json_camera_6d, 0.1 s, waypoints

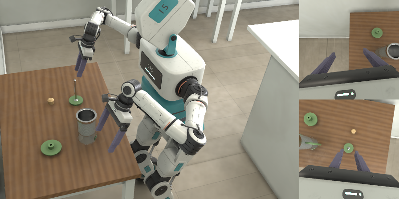R -369 -144 1954, -35 76 55, -32 -65 69, 46. L -181 161 1537, -44 79 44, -47 -62 63, 116. Base. Camera 2244, 8 -74 -66
{"right": {"position": [-0.369, -0.144, 1.954], "rotation": [-0.880, -0.072, -0.470, -0.318, -0.647, 0.694], "gripper": 0.046}, "left": {"position": [-0.181, 0.161, 1.537], "rotation": [-0.768, -0.069, -0.636, -0.469, -0.616, 0.633], "gripper": 0.116}, "base": [0.000, 0.000, 0.000]}

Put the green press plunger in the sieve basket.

{"right": {"position": [-0.372, -0.137, 1.959], "rotation": [-0.879, -0.072, -0.471, -0.319, -0.646, 0.693], "gripper": 0.047}, "left": {"position": [-0.181, 0.161, 1.537], "rotation": [-0.768, -0.069, -0.636, -0.469, -0.616, 0.633], "gripper": 0.116}, "base": [0.000, 0.000, 0.000]}
